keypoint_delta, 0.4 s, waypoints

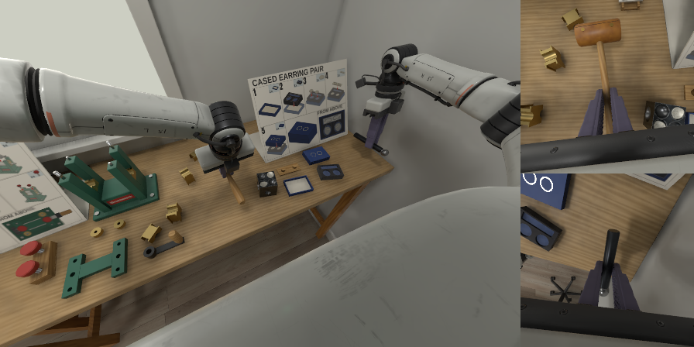R 404 425 479, 13 97 -19, 83 0 56, 18. L -105 425 343, -16 93 33, 89 -1 46, 13. Base. Head -24 52. Camera 518, 0 78 62, 100 0 0

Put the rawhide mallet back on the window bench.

R491518513514499509484500489 L493519511488499496510499508 B500500500 E500500
